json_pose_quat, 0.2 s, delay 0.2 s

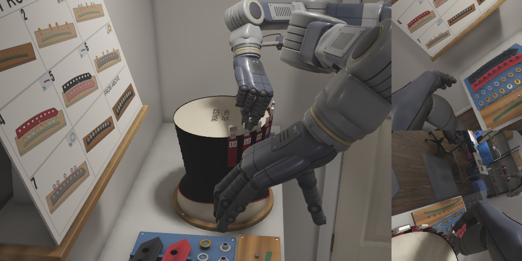R 475 -33 279, 27 15 -95, -51 86 -1, 0, tips 15 36 124, 16 56 126, 6 45 62, -10 43 56, -22 42 51. L 430 393 363, 0 0 -100, -100 0 0, 96, tips 15 12 123, 21 -106 124, 4 -106 125, -13 -107 122, -28 -104 102. Base. Camera 445 861 728, 14 -87 -46, -99 -14 -5
{"right": {"position": [0.475, -0.033, 0.279], "rotation": [0.150, -0.263, 0.952, 0.037], "gripper": 0.000, "thumb": [0.015, 0.036, 0.124], "index": [0.016, 0.056, 0.126], "middle": [0.006, 0.045, 0.062], "ring": [-0.010, 0.043, 0.056], "little": [-0.022, 0.042, 0.051]}, "left": {"position": [0.430, 0.393, 0.363], "rotation": [0.000, 0.707, -0.707, -0.001], "gripper": 0.096, "thumb": [0.015, 0.012, 0.123], "index": [0.021, -0.106, 0.124], "middle": [0.004, -0.106, 0.125], "ring": [-0.013, -0.107, 0.122], "little": [-0.028, -0.104, 0.102]}, "base": [0.000, 0.000, 0.000]}

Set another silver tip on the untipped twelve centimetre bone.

{"right": {"gripper": 0.008, "thumb": [0.015, 0.031, 0.124], "index": [0.015, 0.063, 0.125], "middle": [0.006, 0.044, 0.067], "ring": [-0.010, 0.041, 0.059], "little": [-0.021, 0.040, 0.053]}, "left": {"rotation": [0.001, 0.707, -0.707, -0.001]}}
